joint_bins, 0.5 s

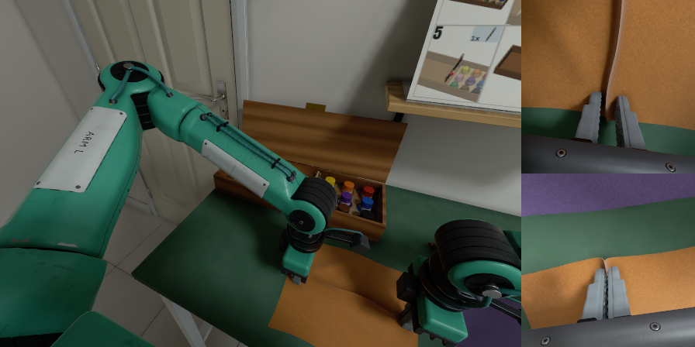R joints 114 44 -114 137 -84 73 3, 379 -162 13, 0 0 -100, -100 6 0, 2. L joints 112 24 -110 128 100 -69 4, 390 47 13, -1 -1 -100, -100 7 1, 16. Torso joints 456. Base. Head 22 36. Camera 135 33 462, 75 30 -59, 38 -93 0

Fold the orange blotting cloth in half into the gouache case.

128 128 128 128 128 128 128 4 128 128 128 128 128 128 129 24 128 128 128 128 128 128
